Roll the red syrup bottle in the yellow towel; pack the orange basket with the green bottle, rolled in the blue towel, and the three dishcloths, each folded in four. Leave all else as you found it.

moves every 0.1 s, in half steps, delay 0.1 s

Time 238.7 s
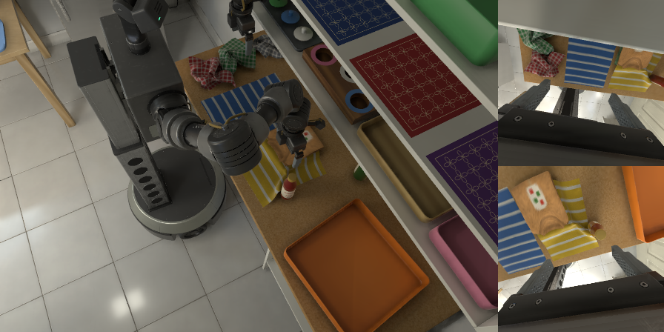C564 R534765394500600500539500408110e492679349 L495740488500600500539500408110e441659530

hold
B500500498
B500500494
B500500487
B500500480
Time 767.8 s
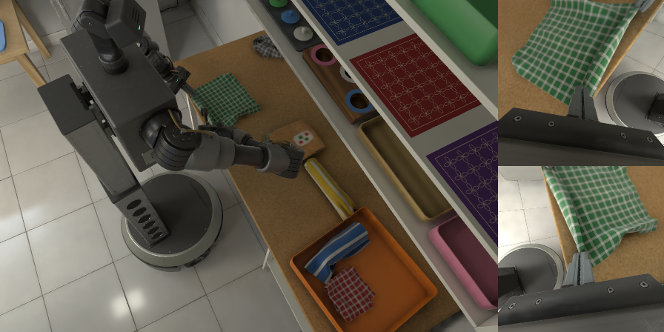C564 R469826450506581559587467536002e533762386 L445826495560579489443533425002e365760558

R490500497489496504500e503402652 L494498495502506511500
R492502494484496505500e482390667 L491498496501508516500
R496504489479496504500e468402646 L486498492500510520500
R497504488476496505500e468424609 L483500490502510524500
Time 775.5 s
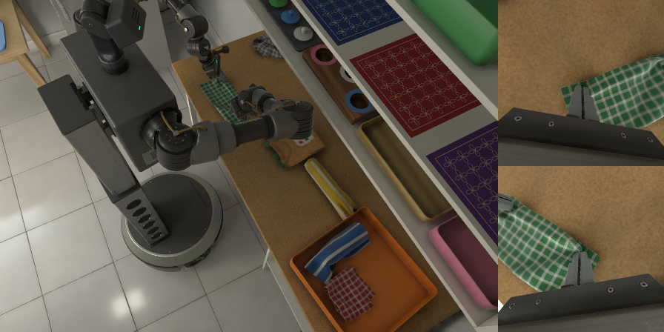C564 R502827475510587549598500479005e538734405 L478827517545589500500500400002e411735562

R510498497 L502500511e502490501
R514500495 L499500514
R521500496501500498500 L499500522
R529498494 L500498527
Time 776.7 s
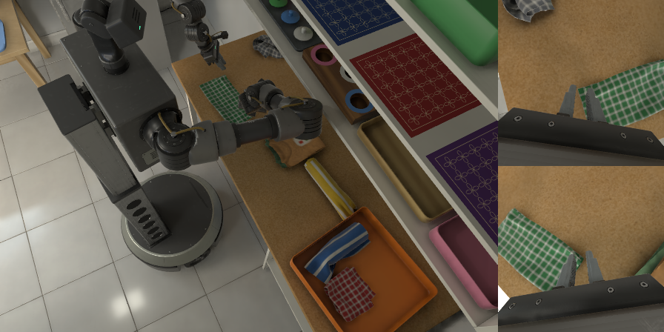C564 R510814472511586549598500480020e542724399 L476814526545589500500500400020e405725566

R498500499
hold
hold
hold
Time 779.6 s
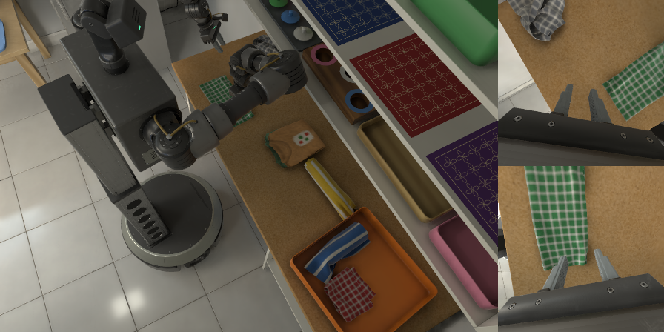C564 R498809480502598521571484569050e527705426 L475807544542591494473506404031e394716569

R482498511490462493504 L510498513503510500500e506496499
R480500513490462493500 L512502511503510500500e507502498
R480500513490462493504 L513500512504510498500e506498499
R482500511492462491500 L513500512504510498500
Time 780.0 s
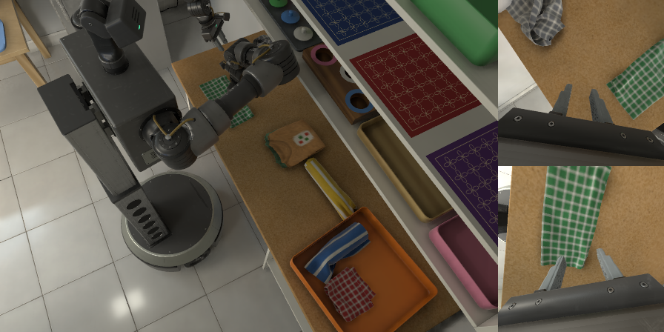C564 R494809482503599515546486588062e520702435 L477807547542591493466508406034e395716569

R483500510492464491504e478504523 L513500512504510498500
R483500510492464491500e483518520 L516500512503510500500
R482500511492462494504e484520518 L518502513504510501500
R483502512492460497500 L519500512504510501500
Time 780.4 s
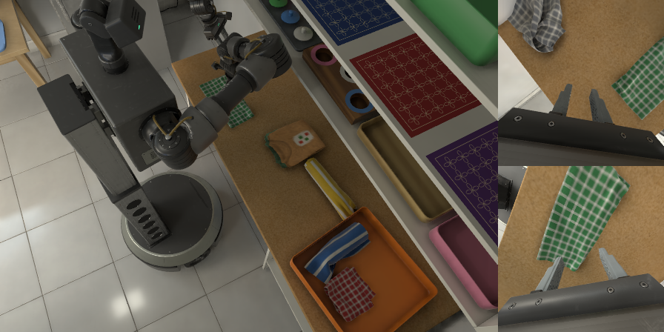C564 R490809484506599510521489597070e516704439 L480807550542591492459511409034e398716569

R483506510494462498505 L518502513504510498503
R483508510494462498500 L519502512504510498500
R482512511496460499505e484514515 L519502512503510500500
R482518511494460501500e493528510 L520502513503510500500
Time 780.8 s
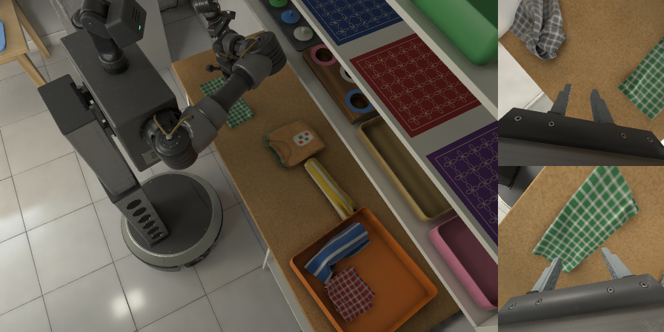C564 R487810486505600507497493600075e513704442 L483808552542590492454513412037e400716568

R486522509494462501505e493536510 L523504512503510500500
R484524511494462501500e488530513 L524504511506510499500
R484526511496462499503e484528515 L523504510506508499500
R484526508497464500500e490532510 L520504510504508498500
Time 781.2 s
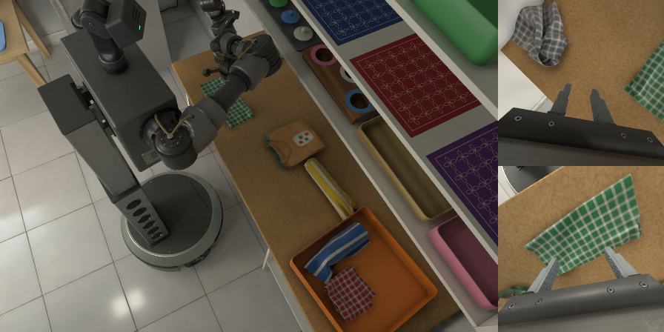C564 R484814489503600504470497595085e510710444 L488808554541591491448515416037e404716567

R488522506497468500500 L518504509503508500500
R491518506497476500500e492528507 L515504506
R494514505497482500500e490516507 L514502505503504500500
Re497512500
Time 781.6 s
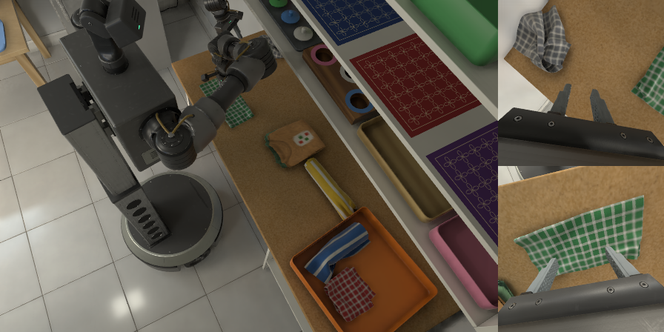C564 R481819490502600502448500586088e507717447 L492809556541591491443518419037e408717566

R498500499500498500503 L502498501500502500500
R498498499500500500500
hold
L501500498
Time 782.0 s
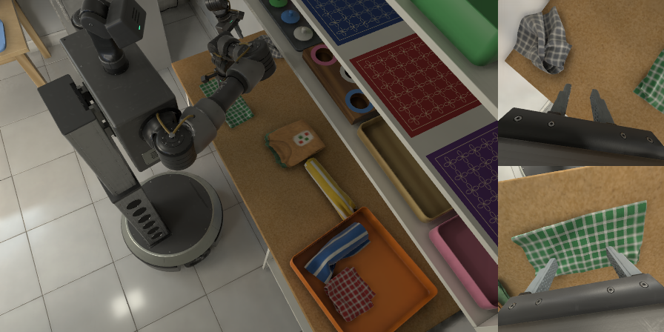C564 R480820490502600501446500584091e507717447 L492809557541591491442518420037e409717566

hold
hold
hold
R498518499
R498536499
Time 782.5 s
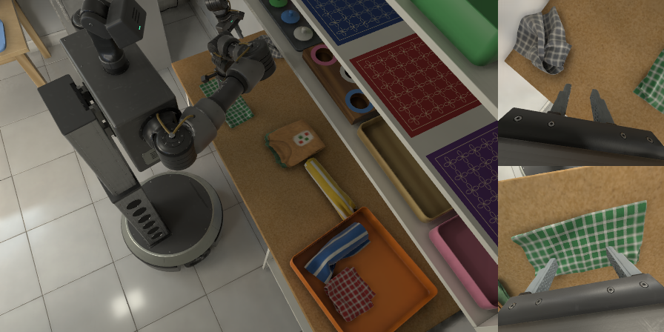C564 R481820490502600501446500584091e507717447 L492809557541591491442518420037e409717565

R498548499501502498500e497552498
R500544500e500558493
R500530500e500542493
R500512500e501518496
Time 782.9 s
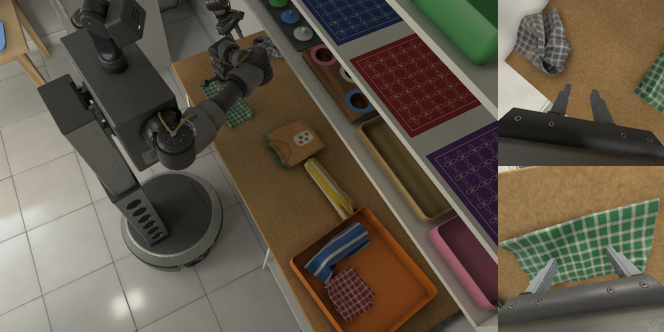C564 R480828490503600501447500585091e507726446 L492809557541591491442518420037e409717565

hold
hold
hold
R500502500
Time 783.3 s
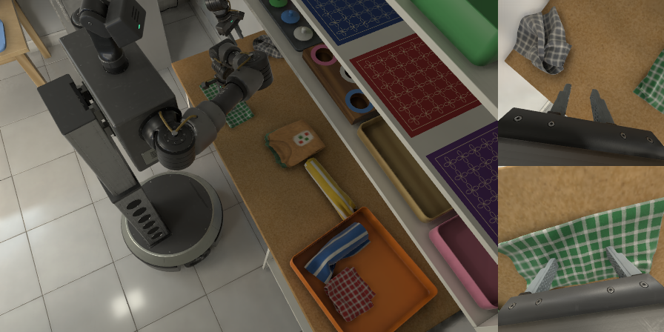C564 R480829490503600502447500585091e507728446 L492809557541591491442518420037e409717565

R500506500
R500508500
R500510500500500500497
R500512500
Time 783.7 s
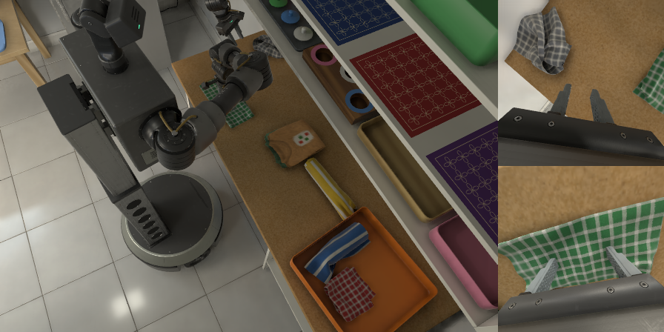C564 R480830490503600502447500585091e506728446 L492809557541591491442518420037e409716565

hold
R501510498500500500493
hold
hold
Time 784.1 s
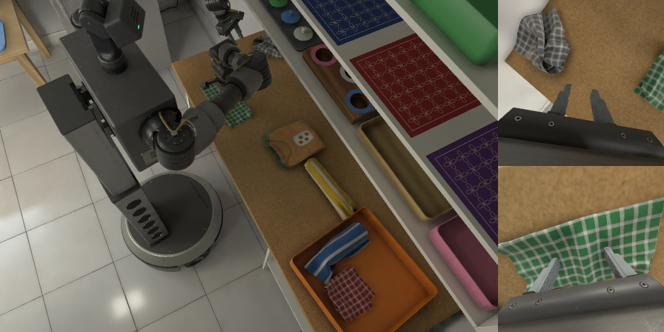C564 R480830491503600502447500585082e506729446 L492809557541591491442518420037e409717565

hold
R501510498500500500492
hold
hold
hold
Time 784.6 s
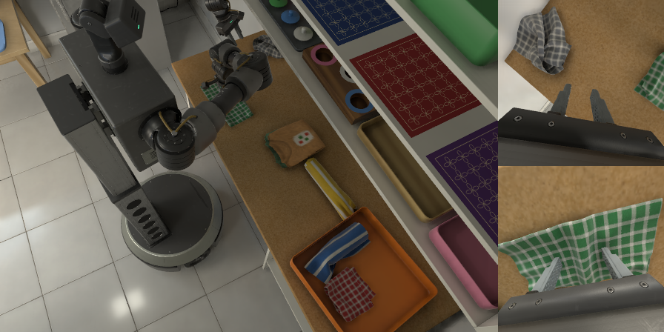C564 R480830491503600502447500585075e506729446 L492809556541591491442518420037e409717565

R500510500500500500490
hold
hold
hold
R501510498500500500492
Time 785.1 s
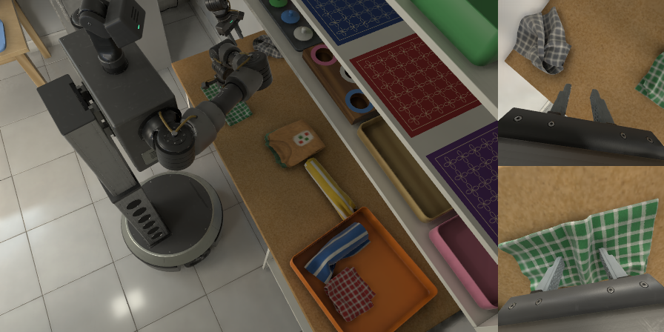C564 R480830491503600502447500585066e506729446 L492809556541591491442518420037e409717565

hold
hold
hold
R501510498500500500492
hold
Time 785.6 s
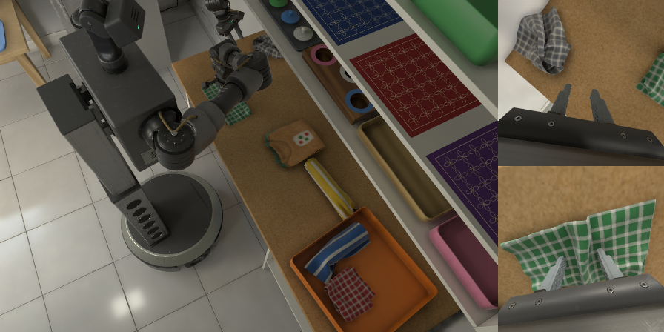C564 R480830491503600502447500585052e506729446 L492809556541591491442518420037e409717565

hold
hold
R501510498500500500490
hold
hold
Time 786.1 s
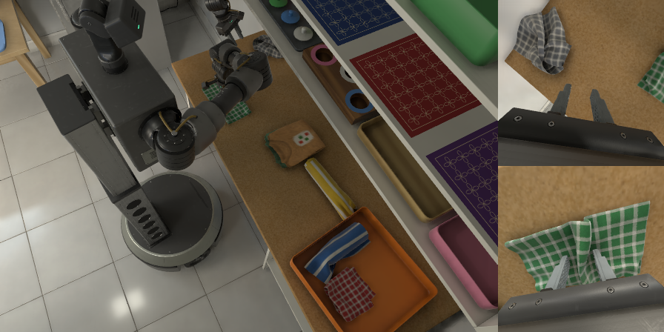C564 R480830491502600502447500585042e506729446 L492809556541591491442518420037e409717565

hold
R500510500500500500492
hold
hold
hold
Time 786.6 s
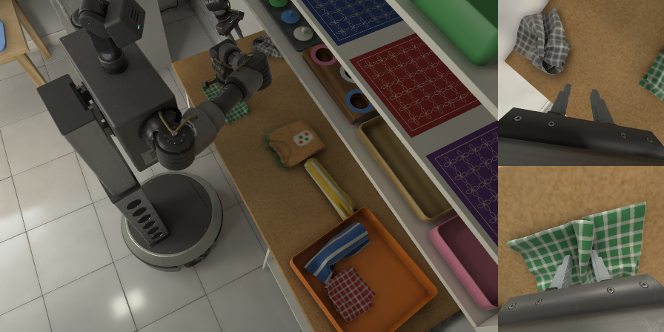C564 R480830491502600502447500585034e506729446 L492809556541591491442518420037e409717565

R500510497500498500492
hold
R501510498500500500500
hold
R501510498500500500490
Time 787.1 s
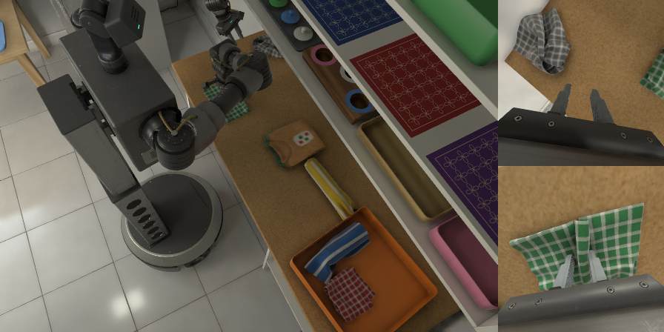C564 R480830491502600502447500585027e507729446 L492809557541591491442518420037e409717565

hold
hold
hold
R500512500500500500495
R500510500
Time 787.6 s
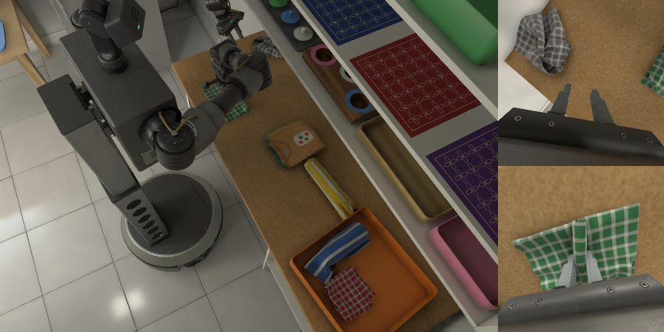C564 R480830491502600502447500585014e507729446 L492809556541591491442518420037e409717565

hold
hold
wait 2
R501510498500500500493
R501510498500500500493e502516497
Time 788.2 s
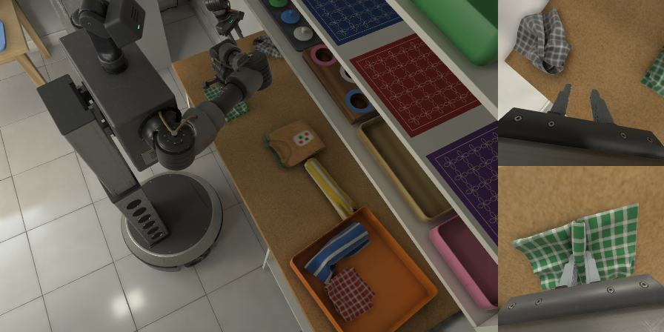C564 R480830491502600502447500585012e506729446 L492809556541591491442518420037e409717565

R501510498500500500494e504518495
R501510498500500500494
R502510497500500500494
Re500516497
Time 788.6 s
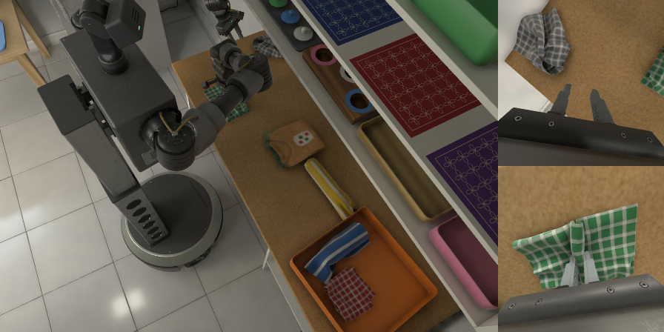C564 R480830491502600502447500585011e507730445 L492809557541591491442518420037e409717565

R502508497
hold
hold
hold
R501502498
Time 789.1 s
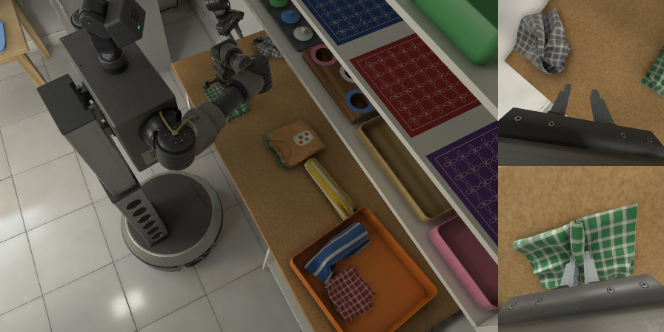C564 R480830491502600502447499585011e507731445 L492809557541591491442518420037e409717565

R501496498
R501486498
R501474498
R498466499
R498462499
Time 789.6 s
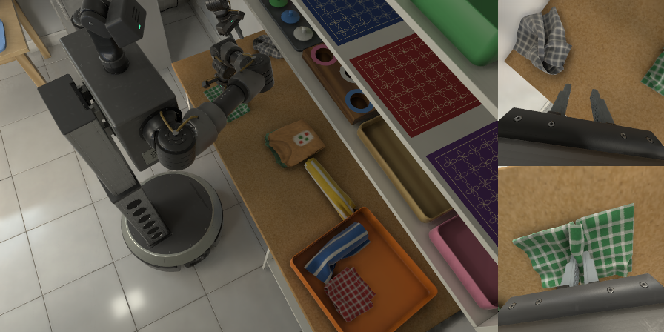C564 R481826491502600502447500585010e509728445 L492809557541591491442518420037e409717565

R498460499
R502460501
R500460500
R500460500
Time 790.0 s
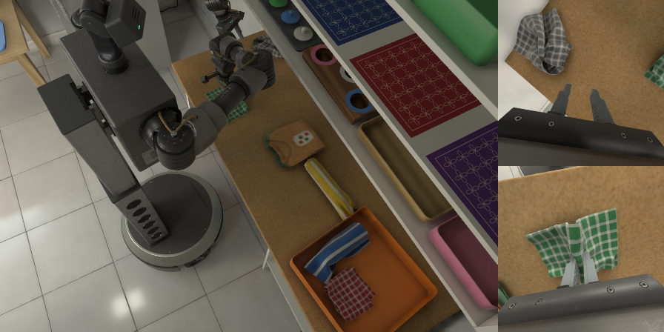C564 R480819491502600502447500585010e510723444 L492809557541591491442518420037e409717565

R500458497
R501456498
R502456497e502456501 Le499500502
R502456497498498499500e499446502
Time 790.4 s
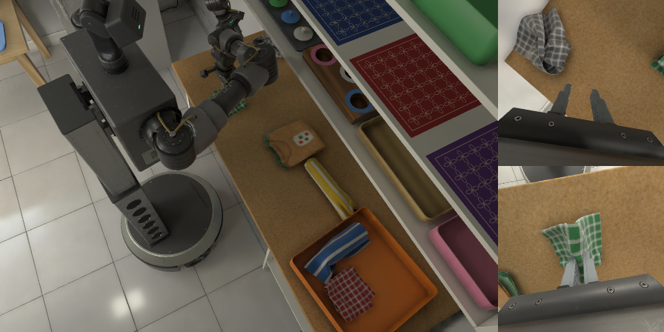C564 R481811490502600502447500585010e511718444 L492809557541591491442518420037e409717565

R504458495e497448500
R504460495e504466495
R505464494500500500500e505474494
R506468492e506476492
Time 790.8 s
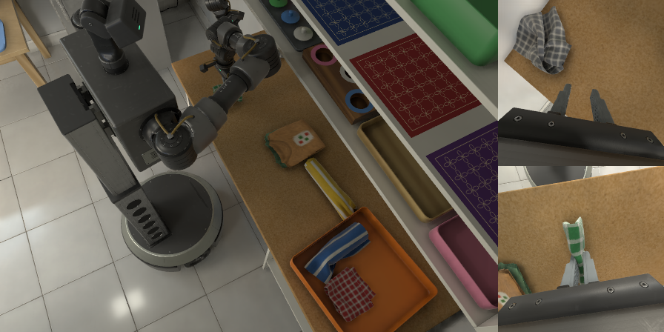C564 R481801490503600501446501584010e512708443 L492809557541591491442518420037e409717565

R509474492501500498500e507472490
R510476490e503468492
R511480486501498498500e506464489
R516480482
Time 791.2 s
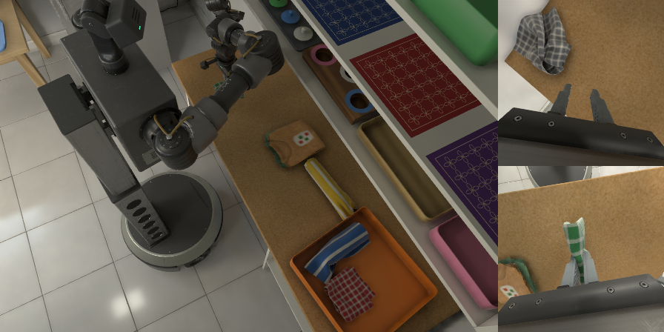C564 R483797488504600502446500584010e513703442 L492809557541591491442518420037e409717565

R522480477501498498500
R526484472
R528486469501498498500
R530488467
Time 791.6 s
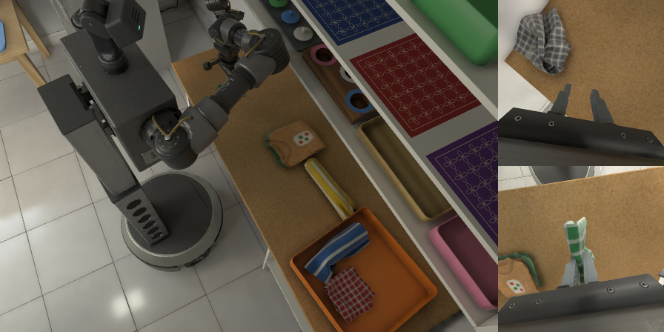C564 R487793483505600503445500584010e518698436 L492809557541591491442518420037e409717565

R527490468501496498500
R526494469
R522496474
R516498482
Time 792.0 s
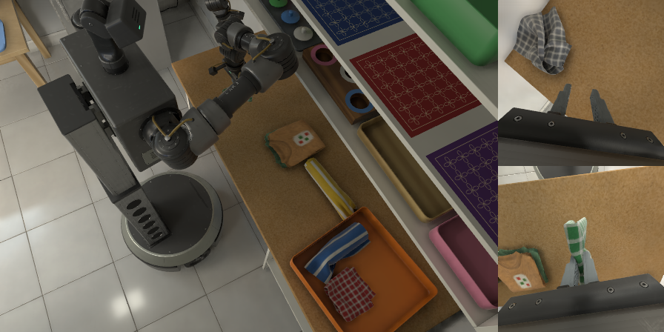C564 R493791477506600504444500583010e523696430 L492809557541591491442518420037e409717565

R507500490
hold
hold
hold
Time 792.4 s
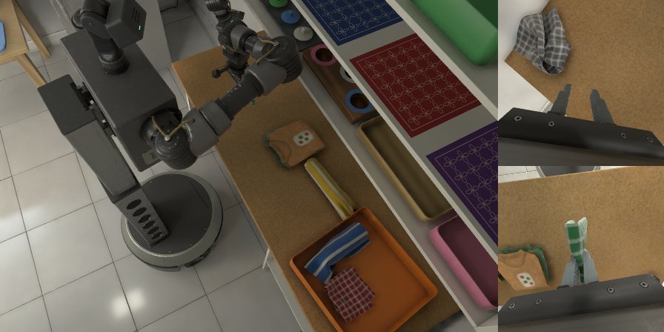C564 R494791475506600504444500583010e524696429 L492809557541591491442518420037e409717565

hold
hold
hold
hold
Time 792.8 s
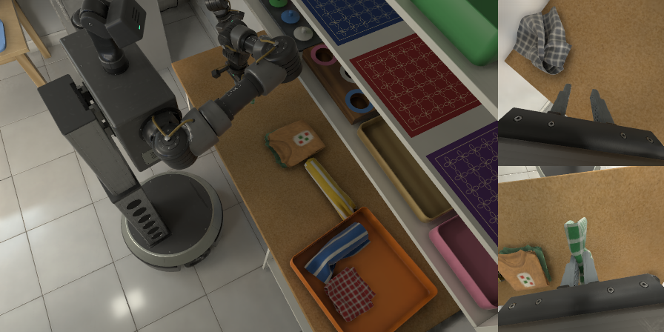C564 R494791475506600504444500583010e524696429 L492809557541591491442518420037e409717565

hold
hold
hold
hold
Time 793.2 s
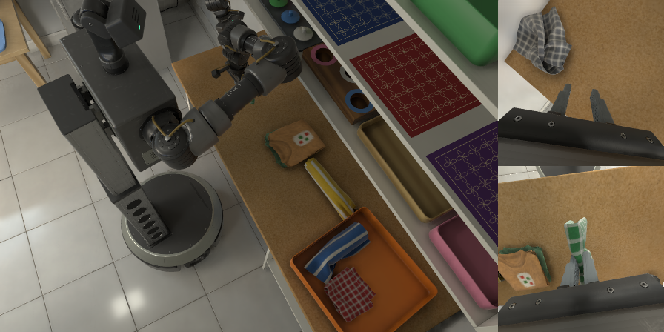C564 R494791475506600504444500583010e524696429 L492809557541591491442518420037e409717565

hold
hold
hold
R509496492501498498500
R519494482
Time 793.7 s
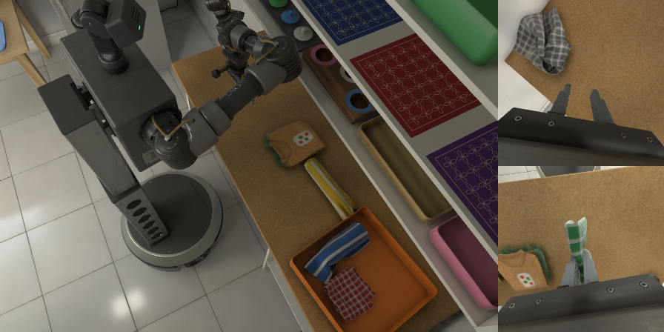C564 R494791475506600504444500583010e524696428 L492809557541591491442518420037e409717565

R531490468501498498500
R540488460498496499500
R547486450500494497500e533482447
R551488446e532478441
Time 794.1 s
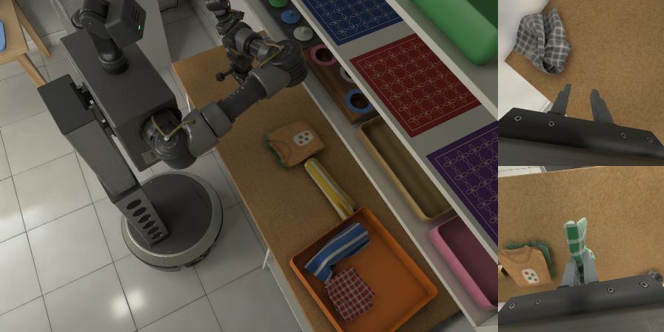C564 R500789470507600504442500582010e528694423 L492809557541591491442518420037e409717565

R547492440501494498500
R546494439500494497500
R545496434500492497500
R543498432500492497500
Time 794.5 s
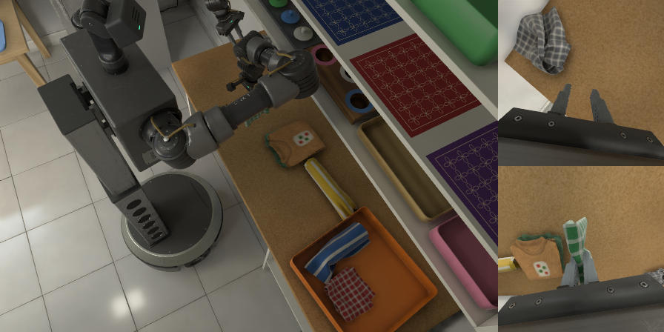C564 R511787457509600505439501579010e536691407 L492809557541591491442518420037e409717565

R543498432500492497500
R541500433500492497500
R541498433500492497500
R538498433501492498500
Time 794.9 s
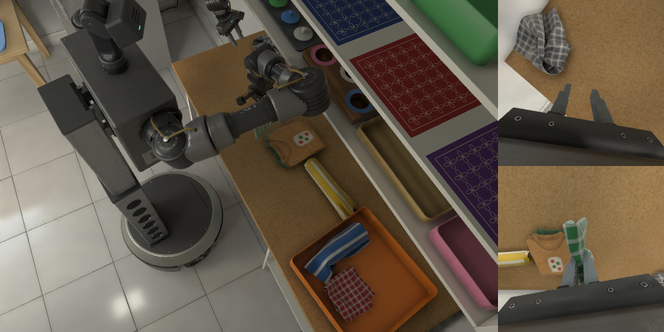C564 R519787443510599506434502575010e541691392 L492809557541591491442518420037e409717565

R540498430501492498500e514498418
R539500429500494497500e511498418
R537500430500494497500e507500420
R536500429500492497500
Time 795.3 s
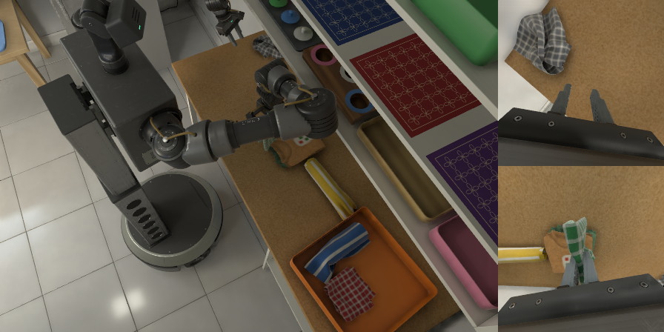C564 R526787431511599507431503572010e544691379 L492809557541591491442518420037e409717565

R536498429500492497500
R536498429500492497500
R536498429499490494500
R536498429499488494500
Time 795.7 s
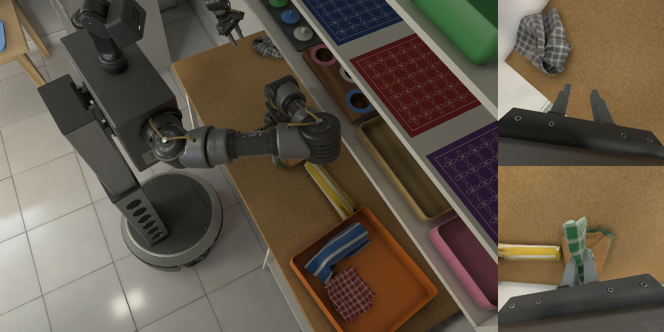C564 R533787417512599507427504568010e544692361 L492809557541591491442518420037e409717565

R536498429499486492500
R534498428499486492500e481508413
R533498430499486492500
R533496430499486492500
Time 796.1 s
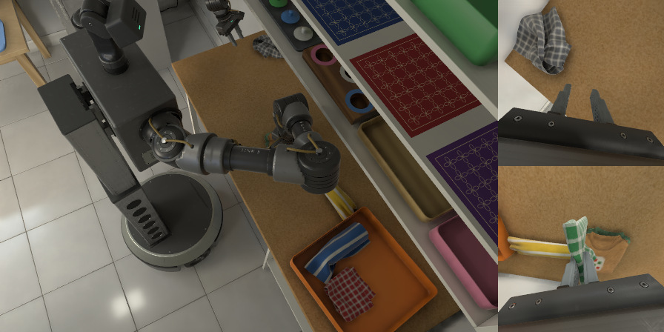C564 R541786403517598508421508561010e541695343 L492809557541591491442518420037e409717565

R534496428499486492500
R536496429499488492500
R534496428498488493500
R533496430496486492500
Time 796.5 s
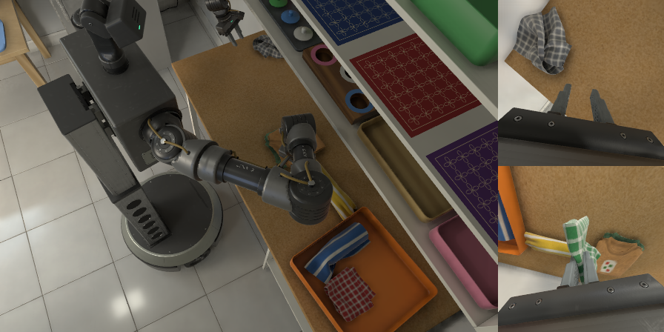C564 R548786388521597509416513553010e535699325 L492809557541591491442518420037e409717565

R535496431497486490500
R534498435499488492500
R522498457499494494500
R509498482
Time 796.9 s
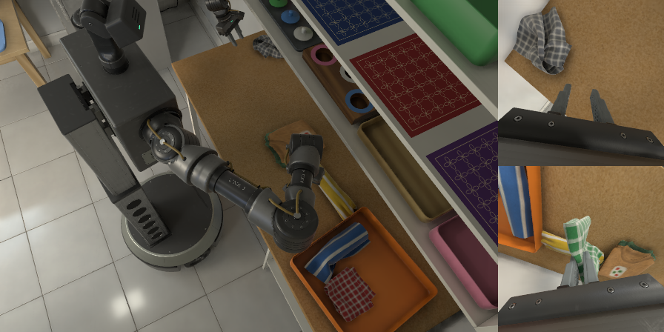C564 R554785374526596510413518545010e526705310 L492809557541591491442518420037e409717565

hold
hold
hold
hold
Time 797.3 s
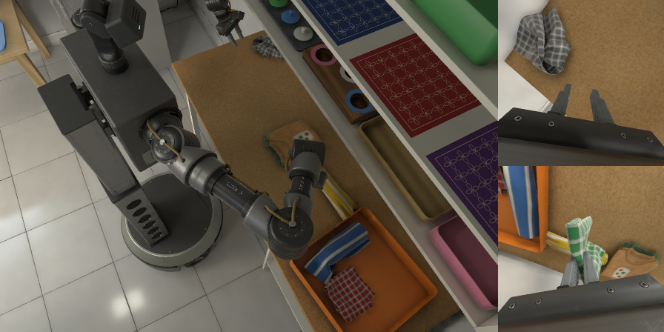C564 R556785372527596510413520544010e525706308 L492809557541591491442518420037e409717565

hold
hold
R500500500
hold
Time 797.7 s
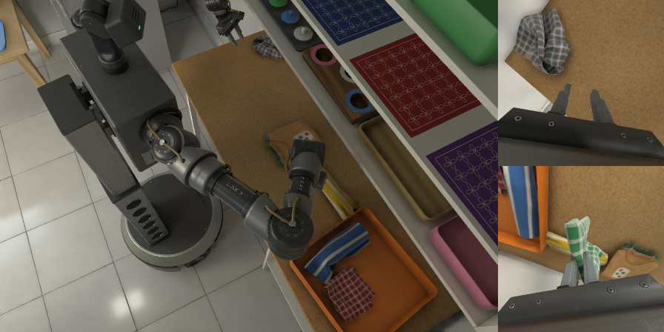C564 R556785372527596510413520545010e525706308 L492809556541591491442518420037e409717565

hold
hold
hold
hold
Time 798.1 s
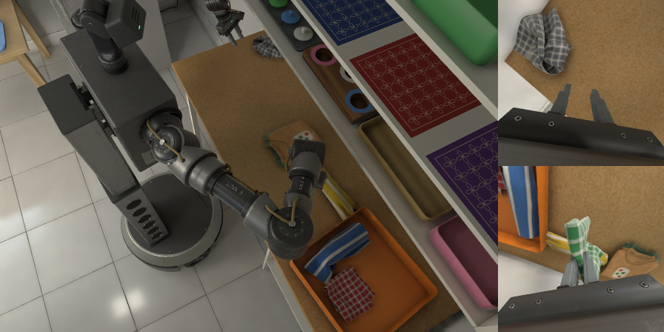C564 R556785372527596510413520545010e525706308 L492809557541591491442518420037e409717565

hold
R501500496
R513500472498498496500
R527500445496496489500
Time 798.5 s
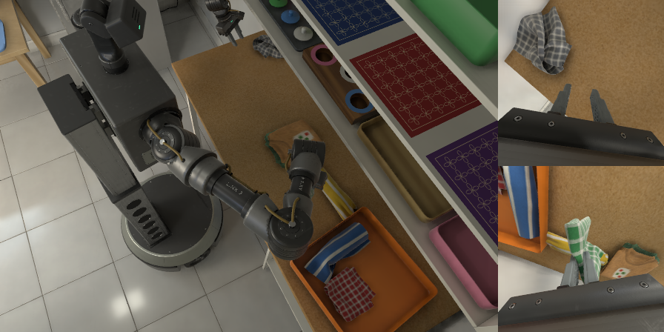C564 R556785370527596510413520544010e523707307 L492809557541591491442518420037e409717565

R537498428495498486500
R539496424494498485500
R543494427492498487500
R542494431492498487500
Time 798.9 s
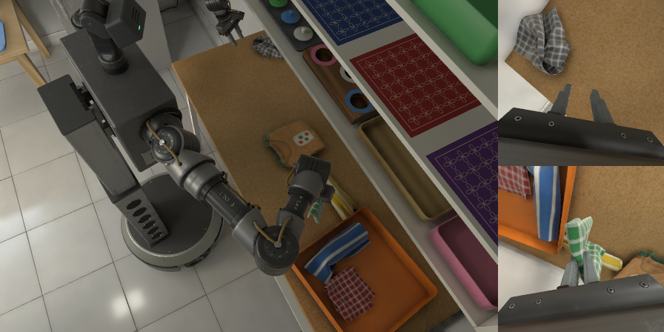C564 R563785357535594507414529542010e517712299 L492809556541591491442518420037e409717565

R543492432494498485500
R543494432494498485500
R543496432494498485500
R546498432492502487500
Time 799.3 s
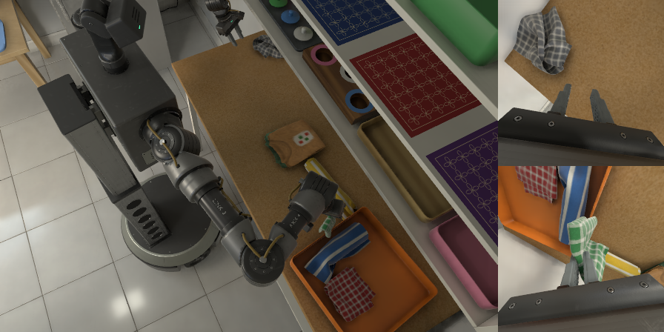C564 R572783344543590504416539539010e509717293 L492809557541591491442518420037e409717565

R548498436492506487500
R551498439492512487500
R555500441492514487500
R559500442492516487500
